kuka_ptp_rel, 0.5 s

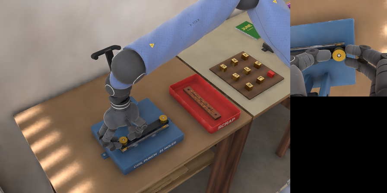R joints 119 -2 -99 100 -74 27 113, 595 254 883, -1 1 -100, 17 99 0, 28, tips 0 -27 158, 15 22 159, -15 24 160. Torso joints 444. Camera -11 579 1779, 58 -40 -71, -57 -82 -1

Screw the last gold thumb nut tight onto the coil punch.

PTP_REL {A1 4.67, A2 -0.95, A3 -5.27, A4 0.70, A5 7.20, A6 3.25, A7 -51.35}
GRIP(28.4)
SET_thumb({thumb_x 0.0, thumb_y 1.1, thumb_z 1.0})
SET_index({index_x 0.0, index_y 1.0, index_z 1.1})
